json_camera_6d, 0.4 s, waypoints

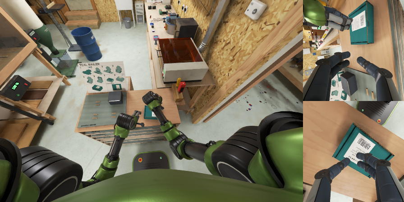R 43 61 886, 0 52 85, -79 52 -32, 15, tips 0 -17 145, 12 15 146, -12 16 146. L -101 110 777, 23 -28 93, -19 93 33, 16, tips 0 17 145, 12 -16 146, -12 -16 146. Base. Camera 1761, 0 -53 -85
{"right": {"position": [0.043, 0.061, 0.886], "rotation": [0.610, 0.675, -0.415, -0.792, 0.520, -0.319], "gripper": 0.015, "thumb": [0.000, -0.017, 0.145], "index": [0.012, 0.015, 0.146], "middle": [-0.012, 0.016, 0.146]}, "left": {"position": [-0.101, 0.110, 0.777], "rotation": [0.953, 0.256, -0.161, -0.193, 0.925, 0.327], "gripper": 0.016, "thumb": [0.000, 0.017, 0.145], "index": [0.012, -0.016, 0.146], "middle": [-0.012, -0.016, 0.146]}, "base": [0.000, 0.000, 0.000]}

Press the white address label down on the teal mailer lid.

{"right": {"position": [0.048, 0.080, 0.908], "rotation": [0.599, 0.683, -0.418, -0.800, 0.507, -0.320], "gripper": 0.016, "thumb": [0.000, -0.017, 0.145], "index": [0.012, 0.015, 0.147], "middle": [-0.012, 0.016, 0.147]}, "left": {"position": [-0.101, 0.111, 0.778], "rotation": [0.953, 0.256, -0.161, -0.194, 0.925, 0.327], "gripper": 0.016, "thumb": [0.000, 0.017, 0.145], "index": [0.012, -0.016, 0.146], "middle": [-0.012, -0.016, 0.146]}, "base": [0.000, 0.000, 0.000]}
